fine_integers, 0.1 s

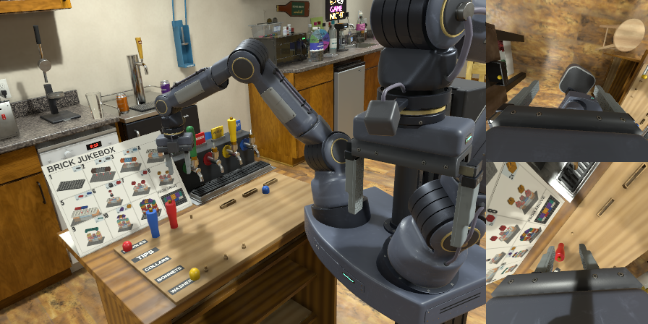R 436 -502 186, 0 0 -100, -91 42 0, 47. L 331 370 429, 0 0 -100, 42 -91 0, 110. Base. Camera 631 677 674, -31 -87 -38, -93 36 -8
43612,-50246,18594,16951,-26433,35,4747,33118,36986,42851,30644,6820,-58,11000,0,0,0

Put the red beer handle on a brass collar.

47516,-46834,15419,19510,-24597,25,4747,33139,36973,42844,30641,6818,-60,11000,0,-6,-3
